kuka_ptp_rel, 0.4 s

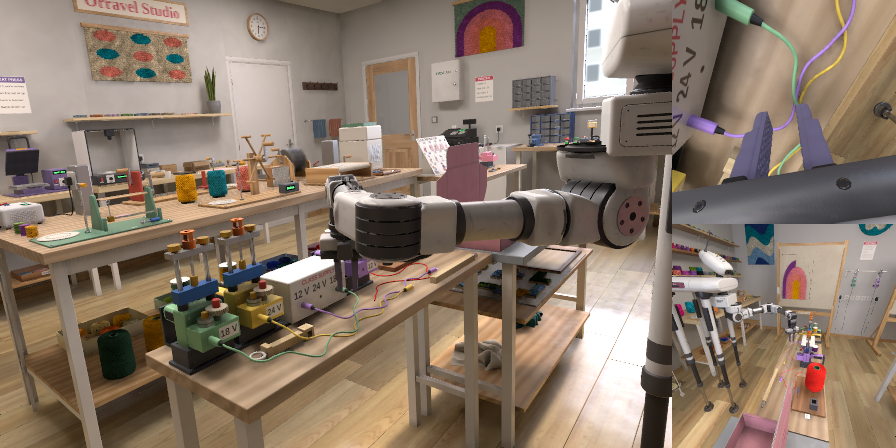R joints -47 93 88 106 -93 -88 7, 734 -65 88, 3 -5 -100, -92 -39 -1, 24. Torso joints 544. Camera 288 826 445, 45 -87 -21, -89 -45 -7

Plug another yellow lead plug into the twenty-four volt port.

PTP_REL {A1 9.98, A2 -0.93, A3 0.98, A4 2.04, A5 0.84, A6 0.73, A7 1.69}
SET_torso({t1 2.2})
